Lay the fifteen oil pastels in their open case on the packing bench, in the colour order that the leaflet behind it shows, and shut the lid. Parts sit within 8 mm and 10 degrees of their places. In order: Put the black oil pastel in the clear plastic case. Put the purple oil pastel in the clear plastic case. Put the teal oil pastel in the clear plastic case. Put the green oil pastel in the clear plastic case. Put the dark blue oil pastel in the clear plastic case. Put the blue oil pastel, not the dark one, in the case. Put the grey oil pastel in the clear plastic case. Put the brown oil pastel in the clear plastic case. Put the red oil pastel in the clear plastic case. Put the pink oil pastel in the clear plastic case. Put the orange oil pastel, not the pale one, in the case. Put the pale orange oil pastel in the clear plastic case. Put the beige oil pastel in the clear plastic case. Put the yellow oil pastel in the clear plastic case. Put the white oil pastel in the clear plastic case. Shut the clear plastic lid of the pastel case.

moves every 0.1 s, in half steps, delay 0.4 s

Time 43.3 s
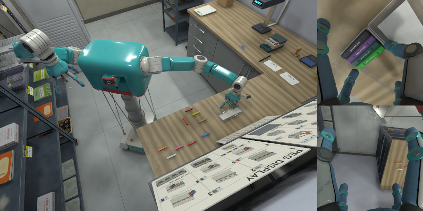C556 R386631376500600500597500475126t500427623i572500623m500572623r428500623e332613410 L610752416500600499541499409065t500539623i581500619m500461623r419500619e553693461

L451468431500472500500i503500497r496500496
L430472412500464500500i503500497
L416480404501460502500e500520472
L407488403500456503500i502500498
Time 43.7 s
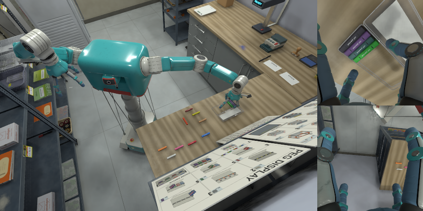C556 R386631376500600500597500475126t500427623i572500623m500572623r428500623e332613410 L607746411501600499547499412068t500541623i594500611m500459623r407500611e553692460

L404494408500456503500
L402496409500456500500e507504455
L403496407500456500500r500500501e510498446
L404498405500454503500i502500498
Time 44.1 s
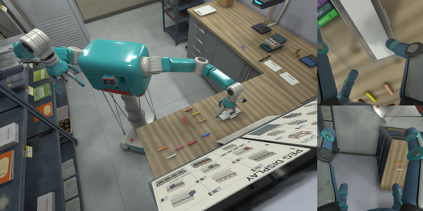C556 R386631376500600500597500475126t500427623i572500623m500572623r428500623e332613410 L587742389501600499573499432068t500541623i594500611m500459623r405500609e554695455

L407498400500454503500r499500500e505498418
L416500395500456503500e502490408
L430506389498456501500i502500498
L442512382498456501500
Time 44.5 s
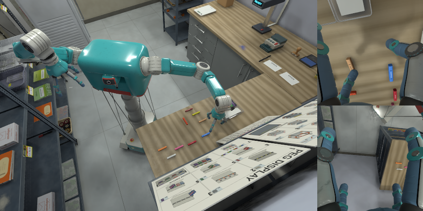C556 R386631376500600500597500475126t500427623i572500623m500572623r428500623e332613410 L569742372501600500589499455068t500541623i593500612m500459623r404500608e555696443

L461516374500456503500i504500496
L479520370500456503500e450522367
L495524377500460500500e438520375
L508524390500464500500e433506381
